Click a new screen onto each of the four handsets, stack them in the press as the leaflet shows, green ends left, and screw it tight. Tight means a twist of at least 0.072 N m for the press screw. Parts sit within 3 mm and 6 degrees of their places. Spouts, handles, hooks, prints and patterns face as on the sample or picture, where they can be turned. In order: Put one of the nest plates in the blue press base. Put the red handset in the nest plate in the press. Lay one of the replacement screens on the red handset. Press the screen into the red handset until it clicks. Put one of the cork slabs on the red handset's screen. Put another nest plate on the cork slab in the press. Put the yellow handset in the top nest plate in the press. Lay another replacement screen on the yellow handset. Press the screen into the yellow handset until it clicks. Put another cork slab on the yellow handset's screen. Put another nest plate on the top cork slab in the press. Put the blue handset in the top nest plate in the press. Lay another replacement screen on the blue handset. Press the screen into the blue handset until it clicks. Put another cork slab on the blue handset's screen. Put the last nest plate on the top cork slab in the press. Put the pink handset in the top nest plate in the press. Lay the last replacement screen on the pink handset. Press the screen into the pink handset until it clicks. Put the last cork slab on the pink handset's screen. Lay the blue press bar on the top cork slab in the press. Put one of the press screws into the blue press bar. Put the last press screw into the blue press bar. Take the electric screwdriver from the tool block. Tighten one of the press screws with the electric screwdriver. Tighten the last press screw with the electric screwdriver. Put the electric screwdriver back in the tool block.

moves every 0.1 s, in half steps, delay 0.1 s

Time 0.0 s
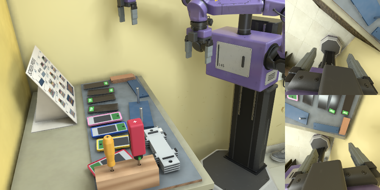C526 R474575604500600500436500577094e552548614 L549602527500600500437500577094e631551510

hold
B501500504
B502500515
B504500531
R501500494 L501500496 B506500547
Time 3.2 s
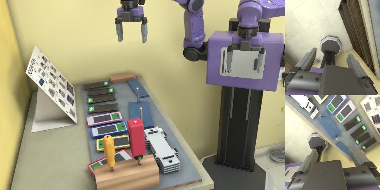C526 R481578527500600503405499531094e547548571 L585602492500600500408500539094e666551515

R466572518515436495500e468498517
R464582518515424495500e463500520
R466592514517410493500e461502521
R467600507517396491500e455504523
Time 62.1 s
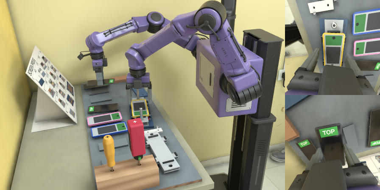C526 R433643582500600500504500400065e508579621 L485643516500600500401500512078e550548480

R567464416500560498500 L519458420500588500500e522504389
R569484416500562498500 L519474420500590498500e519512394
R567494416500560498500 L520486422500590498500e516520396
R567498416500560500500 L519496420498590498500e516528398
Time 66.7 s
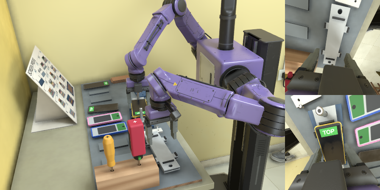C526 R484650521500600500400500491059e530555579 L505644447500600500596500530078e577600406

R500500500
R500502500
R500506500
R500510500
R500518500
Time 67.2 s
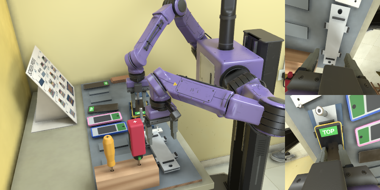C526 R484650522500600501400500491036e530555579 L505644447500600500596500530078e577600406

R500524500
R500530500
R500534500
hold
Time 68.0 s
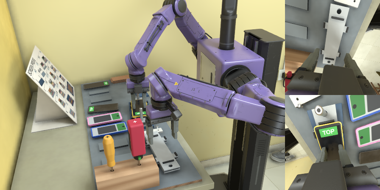C526 R484651521500600500400500491036e529556578 L505644447500600500596500530078e577600406

hold
hold
hold
hold
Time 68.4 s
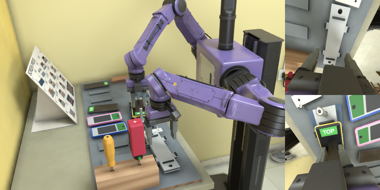C526 R484650521500600501400500491036e530555579 L505644447500600500596500530078e577600406

hold
R498490511498502500530
R496476525498508500500
R487452557500520500500
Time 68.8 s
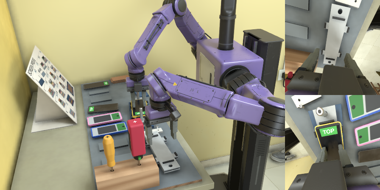C526 R484649522500600500400500491038e530555579 L505644447500600500596500530078e577600406

R478434589500534500500
R467428621500546500500
R464438642500554500500
R462458652500558500500
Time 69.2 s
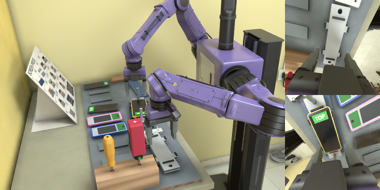C526 R480640534500600500400500507066e534550588 L505644447500600500596500530078e577600406

R461478656502560500500
R461492658502562500500
R459500659502562500500
R459500659500560500500
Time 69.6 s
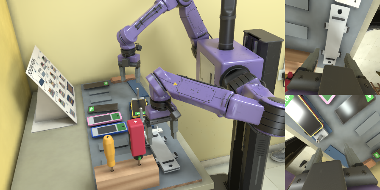C526 R473634559500600500408500540066e539547600 L505644447500600500596500530078e577600406

R459502659500560500500
R459502659502560500500
R459508659502560500500
R459522659502560500500
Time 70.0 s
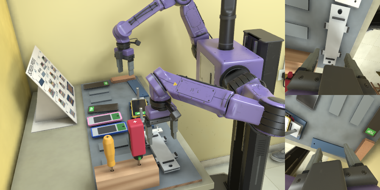C526 R466634585500600499428500569066e540547608 L505644447500600500596500530078e577600406

R461540656502560500500
R463558648502556500500
R467568633502550500500
R474562600502538500500
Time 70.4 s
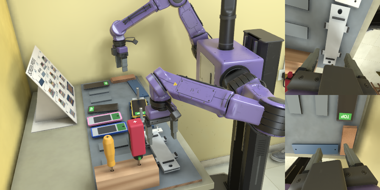C526 R459640611500600499455501589066e535550614 L505644447500600500596500530078e577600406

R482548564502524502500
R491528532502512502500
hold
hold
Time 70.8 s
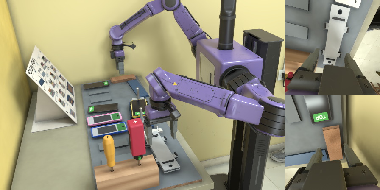C526 R455648624500600499471501596066e529555617 L505644447500600500596500530078e577600406

hold
hold
R505518503
R511536502500502500500
R515548504
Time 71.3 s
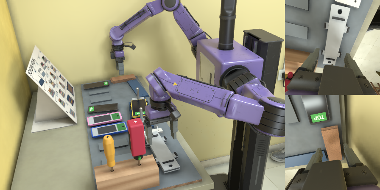C526 R455649624500600500472500596066e529555617 L505644447500600500596500530078e577600406

R515548504
R511538504
R507528503
hold
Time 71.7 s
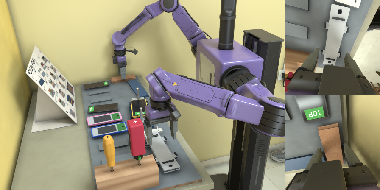C526 R457657625500600500473500596066e527556618 L505644447500600500596500530078e577600406

hold
hold
hold
R500500500500500500486
hold
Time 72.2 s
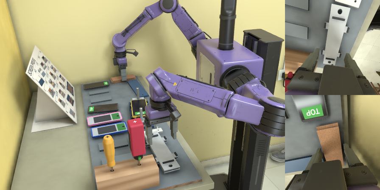C526 R457659625500600500473500596066e527557618 L505644447500600500596500530078e577600406

hold
hold
R500492500
R500476500500500500496
R503444491500498500500
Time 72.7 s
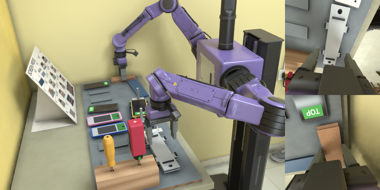C526 R457659625500600500473500596055e527557618 L505644447500600500596500530078e577600406

R506406475500492500500
R513386445500480500500
R522386409500466500500
R529410380502454498500
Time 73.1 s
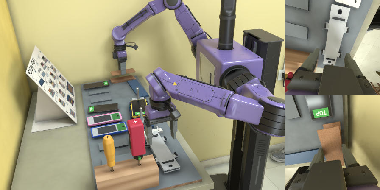C526 R458646622499600500469500595055e533552616 L505644447500600500596500530078e577600406

R534444359500446498500
R536474348500442498500
R537492344500440498500
R539498342500438498500
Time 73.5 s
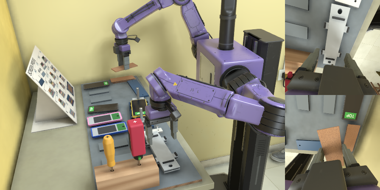C526 R464634600499600500443499582055e541547610 L505644447500600500596500530078e577600406

R539502342500438498500
R539502342498440500500
R539502342498440500500
R539502340498440500500
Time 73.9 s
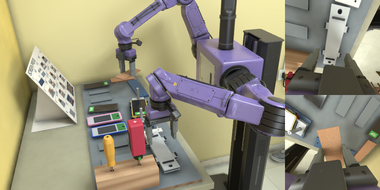C526 R470634574500600501419499558055e542546603 L505644447500600500596500530078e577600406

R539502340498438498500
R539502340498438498500
R539502340498440498500
R536506348498444498500
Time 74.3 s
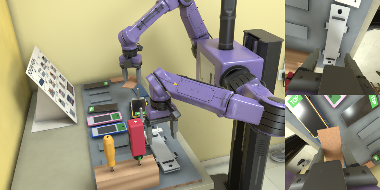C526 R477634548500600501404499526055e539547594 L505644447500600500596500530078e577600406

R533514365498450500500
R525532395498460500500
R517560432498474500500
R508574464498486498500
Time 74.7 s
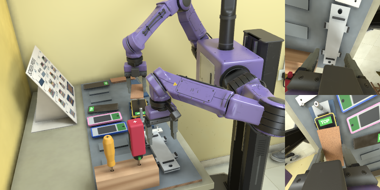C526 R483636525500600501400500497055e535551584 L505644447500600500596500530078e577600406

R504570485
R501550496
hold
hold
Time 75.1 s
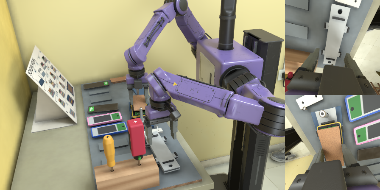C526 R484647521500600500400500491055e531554579 L505644447500600500596500530078e577600406

hold
hold
R500508500 L500514500
R500514500 L500530500
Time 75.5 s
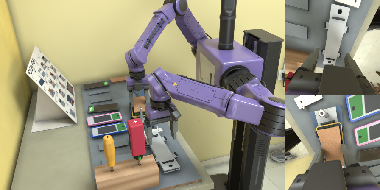C526 R484648521500600500400500491055e531554579 L505644447500600500596500530078e577600406

R500516500500498502500 L500548500
R500514500 L500558500
R500510500 L500554500
R500506502500500500500 L500544500
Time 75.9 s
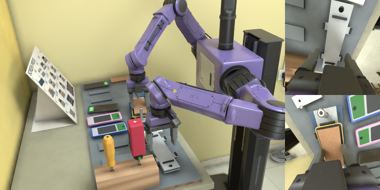C526 R484651521499600500400500490055e530555578 L505652447500600500596500530078e577602405

L500532500
L500524502
L500514500
hold
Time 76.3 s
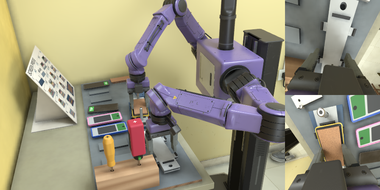C526 R484651521500600500400500490055e530555578 L505657447500600500596500530078e577604405

hold
hold
R500500500500500500521 L500500500500500500474
hold
hold
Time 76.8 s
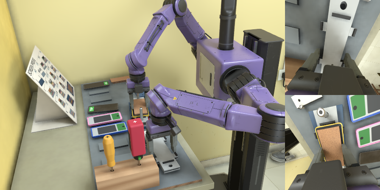C526 R484651521500600500400500490061e530555578 L505658447500600500596500530060e578604405

hold
R500496502 L500498502
R497484505500498500500 L500490502500500500494
R490464514500492500500 L500478502
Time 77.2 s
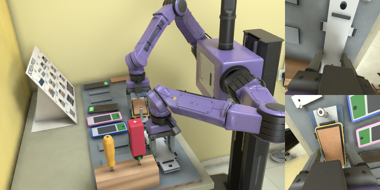C526 R484651521500600500400500490076e530555578 L505658447500600500596500530056e578604405

R474434539500478500500 L500456500
R456414566500464500500 L500436502
R435420596500448500500 L499418508
R420442616500436500500 L495410519
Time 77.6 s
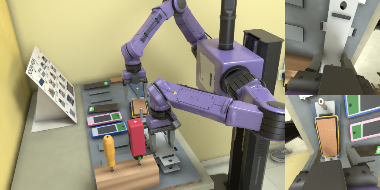C526 R479640527500600500403500477076e530553585 L505650447500600500596500529056e578602405

R410470630500428500500 L487414545498504500500e471436519
R406488635502426500500 L479426572500506500500
R406498635502426502500 L472448602500510500500
R408502634502426502500 L467468623500510500500
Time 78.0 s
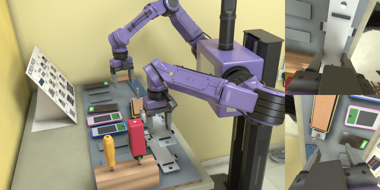C526 R464634548500600500420500440076e524556602 L502637455500600500596500528056e573593408

R408502632500426502500 L463486636500512500500
R408502632500426500500 L462496642502512500500e407428574
R408500632500426500500 L462500642502512502500e406444580
R408502634502424502500 L462500642502512502500e409454586
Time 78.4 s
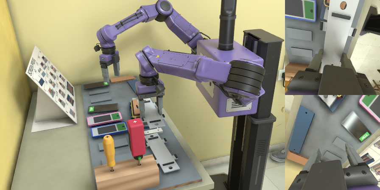C526 R448634570500600499453500412076e517565616 L496634476501600499598500521056e559577419

R408512632502424502500 L462500642502512502500e412462593
R410526632500426502500 L464500642502512502500
R411554628500428500500 L465504635502512502500
R416576619500434502500 L467508623502510502500
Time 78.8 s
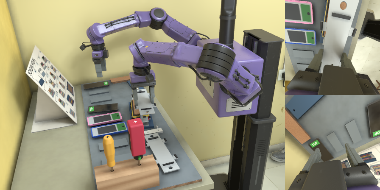C526 R432637592500600500494500400076e511576623 L489634500500600499599500515056e544570434

R434578594500446502500 L473514596502508500500
R454562564500462502500 L482516566502506500500
R475536532502478502500 L489512534
R489516510 L496506513
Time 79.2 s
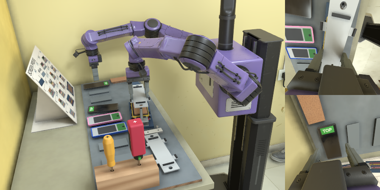C526 R421649608501600499524499403076e504589624 L485636515501600499600499510056e534568448

hold
hold
hold
hold
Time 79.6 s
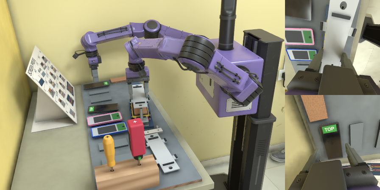C526 R421650608500600500527500404076e503591623 L484637516500600500600500510056e533568450

R500498500 L502506498e497508492
L502514498
L502528498
L500538500
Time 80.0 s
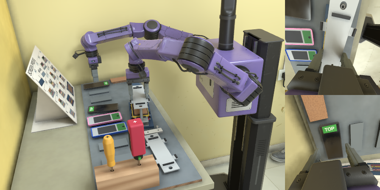C526 R421650608500600500526500404076e503591623 L485638516500600500600500509056e533569449

L500542500
R500500500 L500540500
L502536500502500502500
L502528500
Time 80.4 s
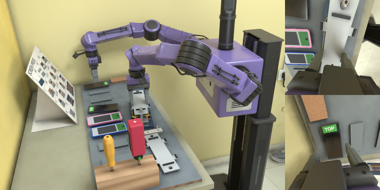C526 R420650608500600500526500404076e503591623 L484645516500600499600500510056e531571449

L500522500
L500516500500500500500
L500510500
hold
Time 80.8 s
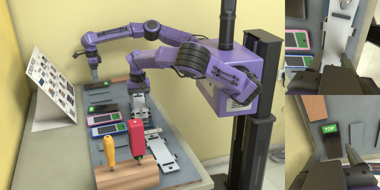C526 R420650608500600500526500404076e503591623 L484649516500600500600500510056e530572448

hold
hold
L500502500500500500526
hold
hold
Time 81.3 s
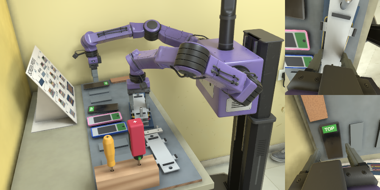C526 R420650608500600500526500404076e503591623 L484650516500600500600500510071e530572449

hold
L502490500
L502474500e505496495
L495464497500492500500
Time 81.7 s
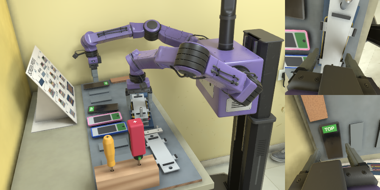C526 R420650608500600500526500404076e503591623 L484649516500600500600500510082e530572449

L486462490500480500500
L474470480500460500500
L461482470500440500500
L451494461500424500500e508488509
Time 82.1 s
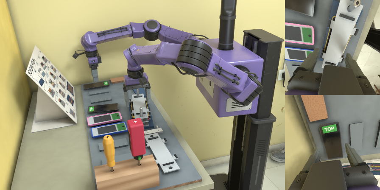C526 R421650608500600500526500404076e503591623 L482643514500600500597500523082e531570449

L445498458500416500500e504490512
L440500457500412500500e500492514
L440500457500412500500e499490518
L440498455500410502500e497492521
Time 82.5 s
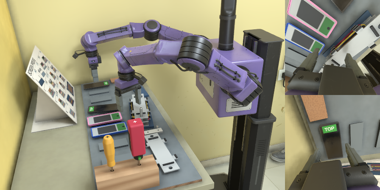C526 R420650608500600500526500404076e503591623 L473643507500600500575500566082e532568451

L440498455500410502500e496494523
L442498455500410500500e492496526
L442500455500412500500e488498526
L442506457498414500500e486504527
